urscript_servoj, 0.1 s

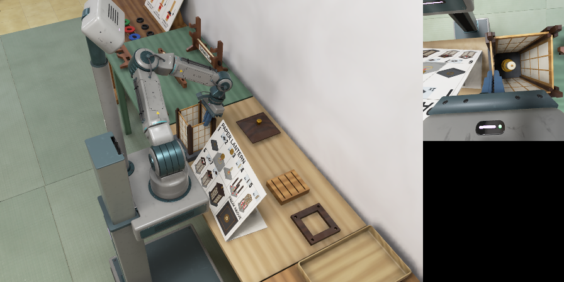R joints -87 63 -73 115 63 84 161, 348 264 202, -36 -1 -93, -3 100 0, 3. Torso joints 597. Base. Camera -248 -878 1498, 32 59 -74, 89 -46 2
servoj([-1.5158, 1.1077, -1.2677, 2.0112, 1.1083, 1.4726, 2.8035])
rq_move(249)
set_torso([0.597])
set_base([0.000, 0.000, 0.0000])

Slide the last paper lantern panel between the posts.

rq_move(214)
set_base([0.000, 0.000, 0.0003])
